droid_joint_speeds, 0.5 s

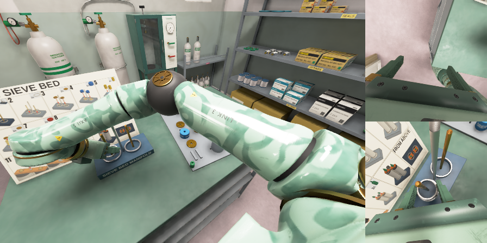R joints 108 -9 -111 71 -143 116 89, 563 1 74, 40 -46 -80, -75 -66 0, 50. L joints 156 74 -127 110 154 -128 78, 409 407 232, 0 0 -100, 0 -100 0, 110. Torso joints 273. Base. Head -34 40. Camera 163 -48 457, 63 -43 -65, -56 -83 0

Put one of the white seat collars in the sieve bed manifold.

[-0.05, -0.01, -0.02, -0.01, -0.02, -0.03, 0.03, 0.43, 0.00, 0.00, 0.00, 0.00, 0.00, 0.00, 0.00, 0.00, 0.000, 0.000, 0.000, 0.000, 0.00, 0.00]
